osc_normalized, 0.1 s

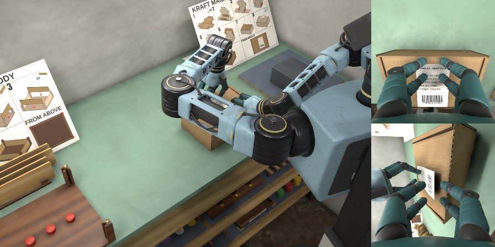R 425 135 916, 74 27 -62, -58 -21 -79, 25, tips 19 -21 131, 19 21 131, -19 21 131, -19 -20 131. L 545 179 897, 9 4 -100, 35 -94 0, 24, tips 19 20 131, 19 -20 131, -19 -20 131, -19 20 131. Base. Camera -468 632 1808, 69 -24 -69, -33 -94 0

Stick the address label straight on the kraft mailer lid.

[-0.046, -0.016, 0.016, -0.039, 0.112, -0.001, 0.55, 0.000, 0.000, 0.000, 0.000, 0.000, 0.000, 0.000, 0.000, 0.000, 0.000, 0.000, 0.000, 0.000, 0.000, 0.000, 0.000, 0.000, 0.000, 0.56, 0.000, 0.000, 0.000, 0.000, 0.000, 0.000, 0.000, -0.007, -0.008, 0.000, 0.000, 0.000, 0.000, 0.000, 0.000]
